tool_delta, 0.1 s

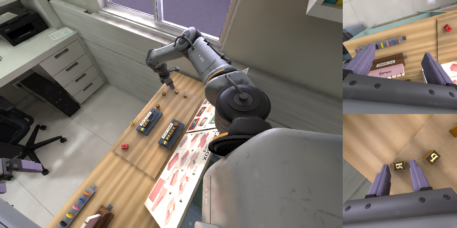R 2 759 676, 34 93 14, 37 0 -93, 40. L -470 466 38, 1 100 6, 83 -4 56, 94. Base. Head -81 60. Camera 796, 0 87 50, 100 0 0

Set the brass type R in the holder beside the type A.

R500500500500500500460 L500500500
